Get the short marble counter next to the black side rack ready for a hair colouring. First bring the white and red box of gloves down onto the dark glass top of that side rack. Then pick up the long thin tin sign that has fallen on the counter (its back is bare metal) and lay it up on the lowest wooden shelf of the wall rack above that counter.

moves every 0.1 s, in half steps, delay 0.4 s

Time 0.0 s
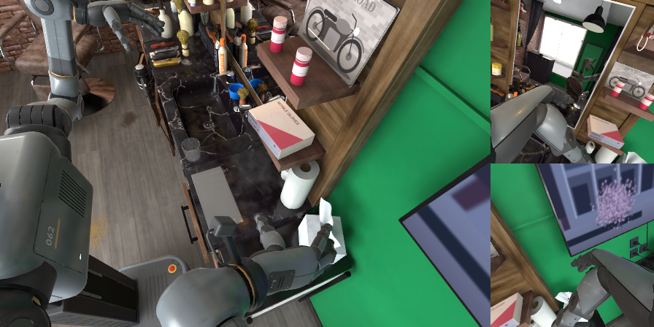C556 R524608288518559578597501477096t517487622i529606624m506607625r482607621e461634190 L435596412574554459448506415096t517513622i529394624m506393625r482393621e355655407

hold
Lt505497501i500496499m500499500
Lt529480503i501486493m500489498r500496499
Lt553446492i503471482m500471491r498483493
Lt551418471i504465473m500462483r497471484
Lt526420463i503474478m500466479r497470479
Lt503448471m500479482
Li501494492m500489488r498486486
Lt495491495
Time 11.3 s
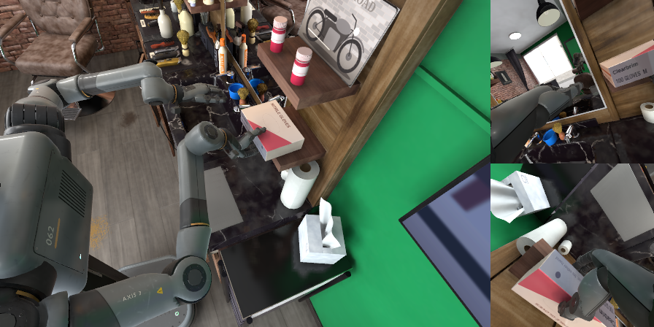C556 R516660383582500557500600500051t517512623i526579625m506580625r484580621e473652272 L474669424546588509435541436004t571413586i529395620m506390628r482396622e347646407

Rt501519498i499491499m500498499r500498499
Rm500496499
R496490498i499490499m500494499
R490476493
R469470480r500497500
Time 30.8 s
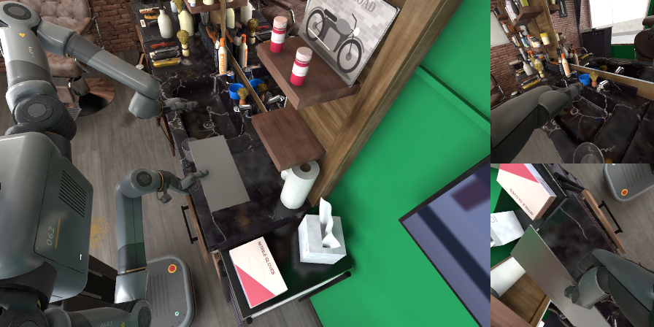C556 R472681362581500559501600497000t517539622i524553624m506551625r487549620e436686256 L448686424540592502497503400004t571413586i529395620m506390628r482396622e356593412

R563448531e569438527
R571480533e561444511
R575502532e564442499
R578512531e561438494
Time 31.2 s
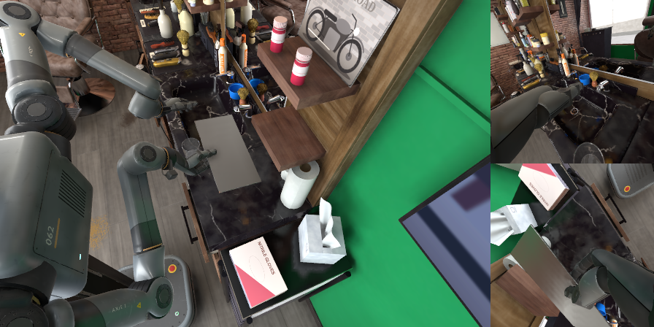C556 R480660367581500558503600497000t517539622i524553624m506551625r487549620e451676268 L448686424540592502497504400004t571413586i529395620m506390628r482396622e357593412

R579520530503500499500e540454498
R578522527
R564518523
R549514519
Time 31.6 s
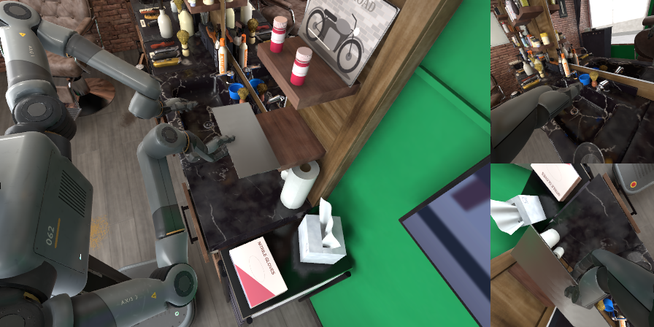C556 R495654375582500558503600495000t517539622i524553624m506551625r487549620e465662272 L448686424540592502497503400004t571413586i529395620m506390628r482396622e357593412

R527510509
hold
hold
hold
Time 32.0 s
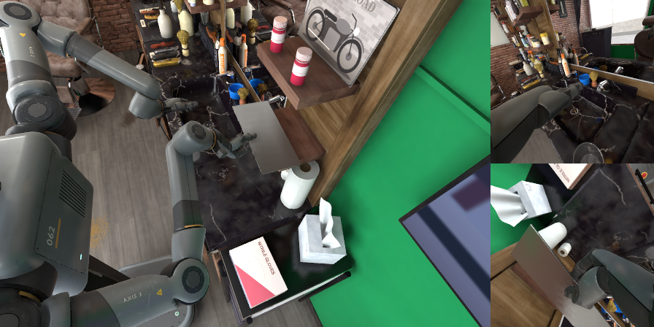C556 R511658381582500558503600496000t517539622i524553624m506551625r487549620e471654272 L448686424540592502497503400004t571413586i529395620m506390628r482396622e357593412

hold
hold
R501508503498498495500
R503516503496498489500
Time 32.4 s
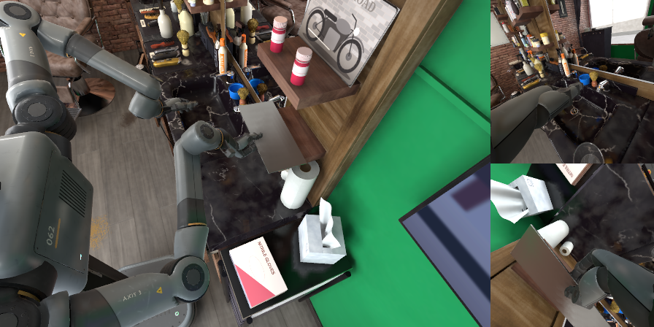C556 R515659382582500558503600496000t517539622i524553624m506551625r487549620e471653273 L448686424540592502497503400004t571413586i529395620m506390628r482396622e357593412

R504520502496498485500
R501520503496498485500
R502522501m500488493
R500520500t503520491i499487494m500491495r500499500
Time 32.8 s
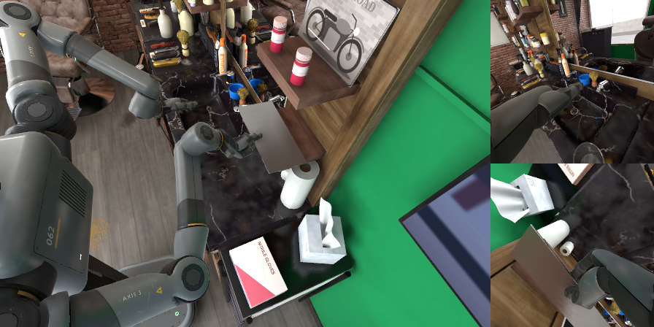C556 R515660382581498559506600495000t517539622i524553624m506551625r487549620e471654273 L448686424540592502497503400004t571413586i529395620m506390628r482396622e357593412

R500512500t501507498i500496499m500497499
Rt500499500i500501500m500501500r500501500
Rt500499500i500501500r500502500
Rt500499500i500502500m500502500r500503500
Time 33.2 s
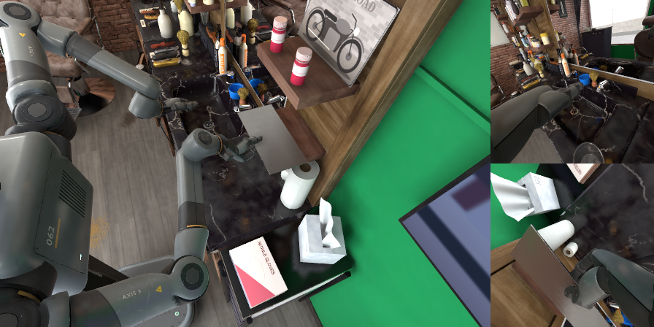C556 R515665383580494559514599492000t517539622i524553624m506551625r487549620e471654273 L448686424540592502497503400004t571413586i529395620m506390628r482396622e356593412

Rt500498500i500502500m500502500r500503500
Rt500495500i501506500m500507500r499508500
Rt500492500i501510500m500512499r499509500
Rt500495500i501507500m500510499r499510501
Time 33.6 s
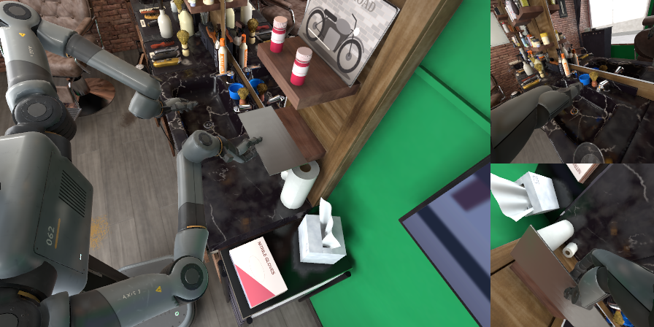C556 R515666383580494559514599492001t517536623i524555624m506553625r487551620e471655273 L448686424540592502497503400004t571413586i529395620m506390628r482396622e356593412

hold
Rm500501500r500504501
hold
Rt500500501
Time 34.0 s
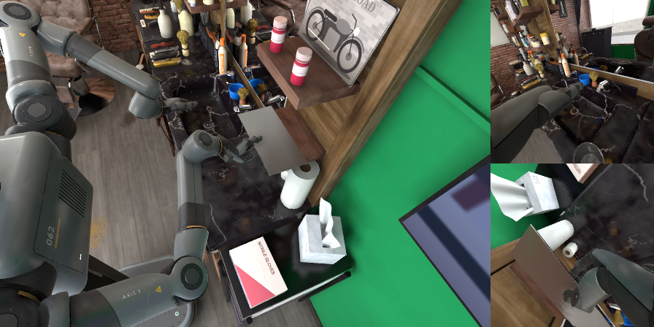C556 R515666383580493560514599492015t517531623i525562624m506562625r486559620e471655273 L448686424540592502497503400004t571413586i529395620m506390628r482396622e357593412

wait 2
R476500490501502503500
R454500480504502506500
R444498478504502506500
R448496480504504506500
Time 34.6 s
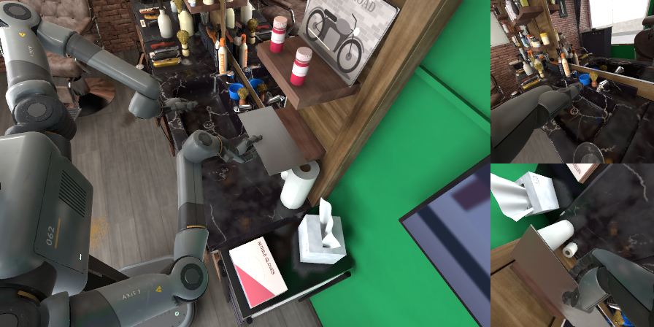C556 R515666383580494559514599492018t517529624i525564624m506564624r486564621e471655273 L448686424540592502497503400004t571413586i529395620m506390628r482396622e357593412

R466490494505506509500
R485482509506506511500
R495478517506506511500
R499480517507504509500
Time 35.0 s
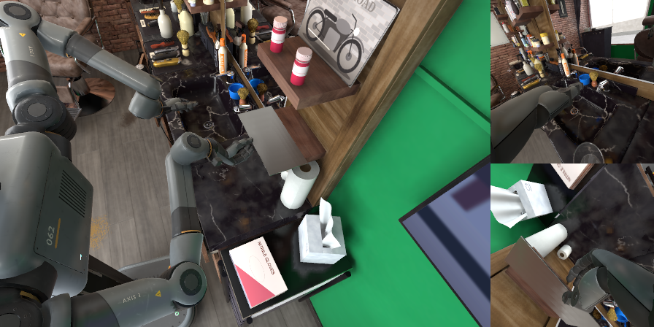C556 R506666379581495558510599495018t517530624i525564624m506564624r486564621e470658270 L448686424540592502497503400004t571413586i529395620m506390628r482396622e357593412

R510488513504502506500
R519494511
R528498510
R532500512
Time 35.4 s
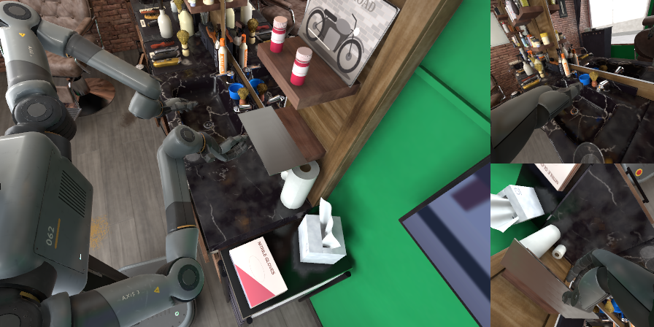C556 R503662381584499554502600499018t517530624i525564624m506564624r486564621e468658273 L448686424540592502497503400004t571413586i529395620m506390628r482396622e357593412

R532500512i500500501
R531500513
R529498513
R524500510
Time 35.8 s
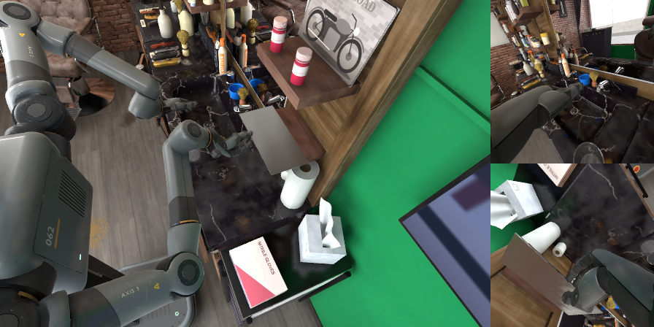C556 R507661383584500554500600500018t517530624i525564624m506564624r486564621e468656276 L448686424540592502497504400004t571413586i529395620m506390628r482396622e357593412

R515500505
hold
hold
hold
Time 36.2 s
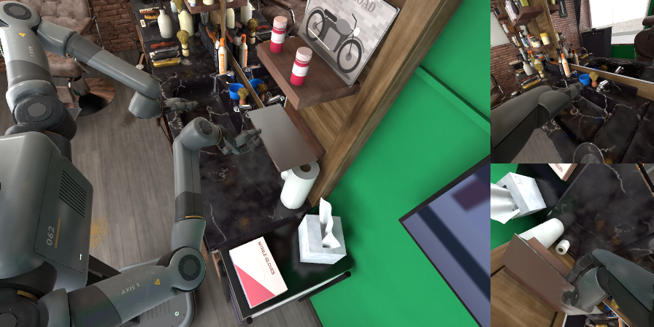C556 R514661386584500554500600500018t517530624i525564625m506564624r486564621e469653278 L448686424540592502497503400004t571413586i529395620m506390628r482396622e357593412

R480500491t500498500i500502500m500502501r500502500 Li501495499m500493498r499494498
R457500484t500492500i501508500m500507501r499508500e491522490 Li502483493m500480492r498481493
R435500474t500488500i501511500m500511500r499511500 Li503475488m500474488r497474488
R422498469 Lm500478488r498478488
R430498470 Li501489493m500487492
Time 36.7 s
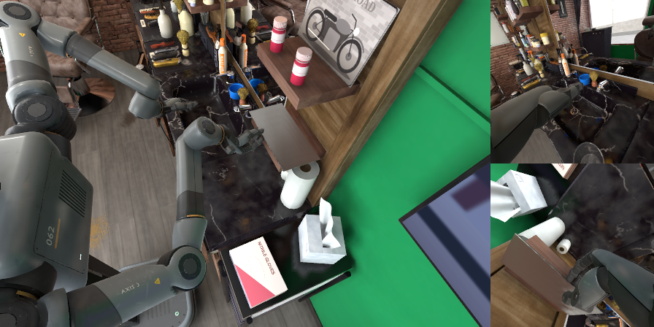C556 R515661387584500554500600500018t517530624i525564625m506564624r486564621e469652278 L448686424540592502497503400004t571413586i529395620m506390628r482396622e357593412

R450500479
R474500489 Li500498499
hold
hold
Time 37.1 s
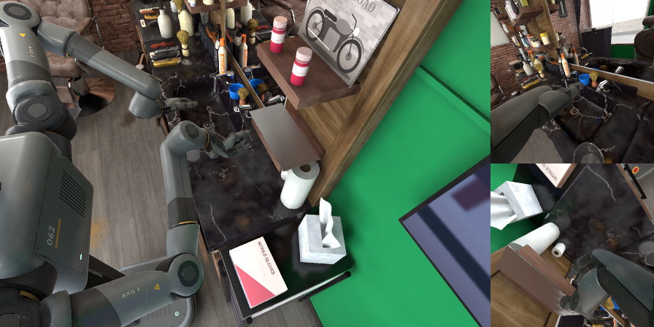C556 R502661382584500554500600500038t517520624i526574625m506574625r485574621e467658275 L448686424540592502497503400028t571413586i532372610m506364617r480371611e356593412

hold
hold
hold
hold
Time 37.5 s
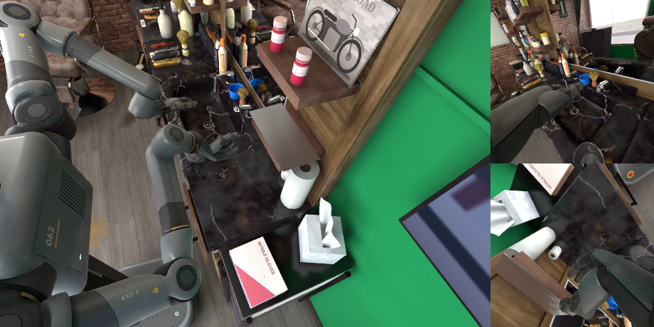C556 R495661379584500554500600500041t517518624i526575625m506576625r485576621e466660273 L448686424540592502497503400033t571413586i532368607m506359613r479367608e356593412

hold
hold
hold
hold
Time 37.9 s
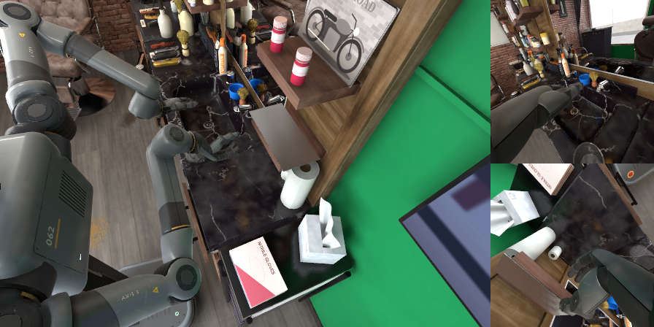C556 R495661379584500554500600500041t517518624i526575625m506576625r485576621e466660273 L448686424540592502497503400033t571413586i532368607m506359613r479367608e356593412

hold
hold
hold
hold
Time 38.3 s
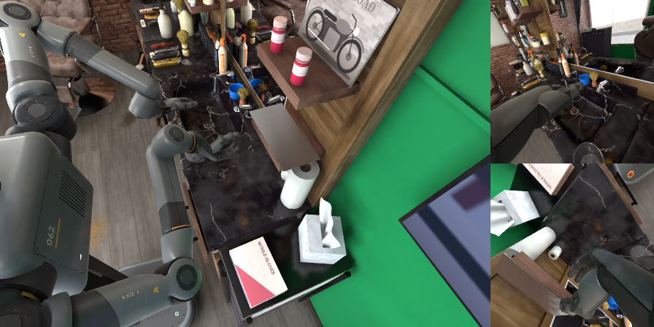C556 R495661379584500554500600500041t517518624i526575625m506576625r485576621e466660273 L448686424540592502497503400033t571413586i532368607m506359613r479367608e356593412

hold
hold
hold
hold
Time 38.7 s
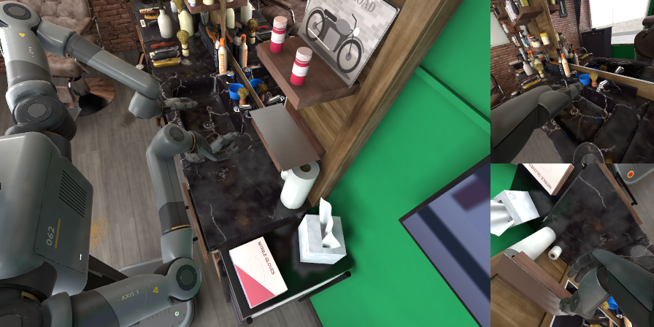C556 R495661379584500554500600500041t517518624i526575625m506576625r485576621e466660273 L448686424540592502497503400033t571413586i532368607m506359613r479367608e356593412

done
